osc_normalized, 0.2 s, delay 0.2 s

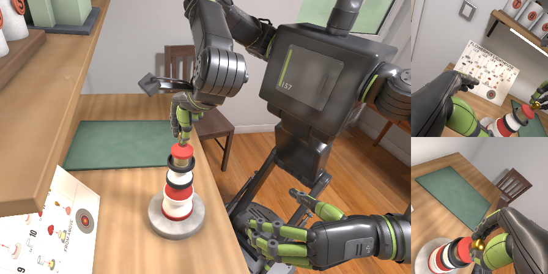R 488 -57 303, 1 -2 -100, -34 -94 2, 16, tips 16 30 124, 24 57 125, 6 65 125, -10 42 57, -22 41 52. L 475 200 306, -1 -93 -38, -100 1 0, 96, tips 15 12 123, 21 -106 124, 4 -106 125, -13 -107 122, -28 -104 102. Base. Camera 756 286 625, -57 -57 -59, -76 64 12

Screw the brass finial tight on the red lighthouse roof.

[-0.005, -0.001, -0.002, 0.004, -0.007, -0.623, 0.97, 0.000, 0.000, 0.000, 0.000, 0.000, 0.000, 0.000, 0.000, 0.000, 0.000, 0.000, 0.000, 0.000, 0.000, 0.000, -0.002, 0.002, 0.001, 0.000, 0.000, 0.000, -1.00, 0.000, 0.000, 0.000, 0.000, 0.000, 0.000, 0.000, 0.000, 0.000, 0.000, 0.000, 0.000, 0.000, 0.000, 0.000, 0.000, 0.000, 0.000]
